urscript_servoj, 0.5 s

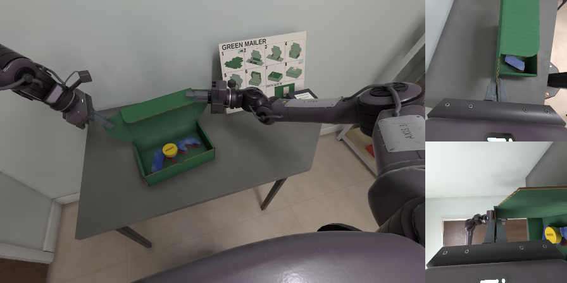R joints 77 47 -114 76 36 40 -2, 631 -98 234, 33 94 3, 6 1 -100, 2. L joints 109 35 -124 71 -49 40 -123, 624 174 193, 6 -45 -89, -99 -16 1, 2. Torso joints 747. Base. Head -17 53. Camera 127 -22 650, 58 -18 -80, -30 -96 0
servoj([1.3440, 0.8242, -1.9899, 1.3182, 0.6352, 0.7053, -0.0418]) # right
rq_move(250) # right
servoj([1.8956, 0.6022, -2.1707, 1.2460, -0.8480, 0.6896, -2.1430]) # left
rq_move(250) # left
set_torso([0.747])
set_base([0.000, 0.000, 0.0000])
set_head([-0.3009, 0.9198])

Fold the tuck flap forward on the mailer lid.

servoj([1.5648, 0.9799, -2.0436, 1.4490, 0.2856, 0.7867, 0.2130]) # right
rq_move(162) # right
servoj([1.8943, 0.5979, -2.1711, 1.2434, -0.8494, 0.6947, -2.1424]) # left
rq_move(255) # left
set_base([0.000, 0.000, -0.0003])
